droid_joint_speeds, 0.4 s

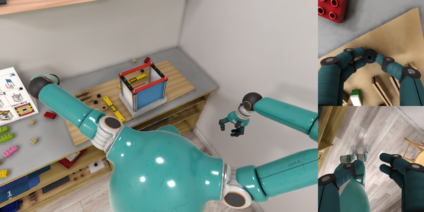R joints -17 139 36 130 127 -63 146, 298 -242 264, 3 1 -100, -6 -100 -1, 31, tips 0 -25 145, 12 23 147, -12 23 147. L joints 68 100 -116 66 -45 49 -18, 254 724 30, 0 0 -100, 93 38 0, 16, tips 0 16 145, 12 -18 147, -12 -16 146. Torso joints 486. Base. Camera -240 -3 1001, 59 13 -79, 32 -94 8

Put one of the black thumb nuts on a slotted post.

[0.00, 0.00, 0.00, 0.00, 0.00, 0.00, 0.00, 0.76, 0.000, 0.000, 0.000, 0.000, 0.000, 0.000, 0.000, 0.000, 0.000, 0.38, 0.28, 0.17, 0.32, -0.54, 0.35, 0.63, 0.99, 0.000, 0.000, 0.000, 0.000, 0.000, 0.000, 0.000, 0.000, 0.000, 0.000, 0.000, 0.000, 0.000]
